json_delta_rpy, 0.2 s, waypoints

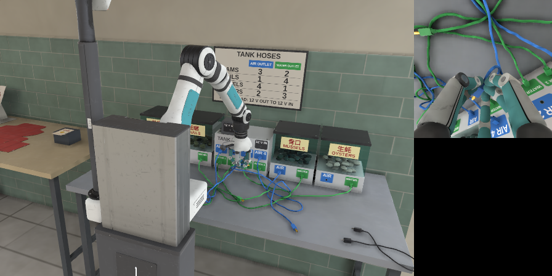R 539 -136 116, 12 -1 -99, 99 -5 12, 7, tips 0 -12 145, 14 -1 145, 6 6 142, -3 13 145, -13 -9 145. Base. Camera -838 -469 751, 88 32 -34, 35 -94 2

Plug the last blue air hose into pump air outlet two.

{"arm": {"position": {"x": 18.0, "y": 34.6, "z": -0.8}, "rotation": {"roll": -3.1, "pitch": -1.2, "yaw": 23.0}, "grip": 0.00, "thumb": {"thumb_x": 0.0, "thumb_y": 12.7, "thumb_z": -8.0}, "index": {"index_x": -19.4, "index_y": 2.7, "index_z": -11.8}, "middle": {"middle_x": -8.6, "middle_y": -9.9, "middle_z": -8.8}, "ring": {"ring_x": 7.2, "ring_y": -19.7, "ring_z": -12.9}, "little": {"little_x": 18.6, "little_y": 11.2, "little_z": -12.9}}}
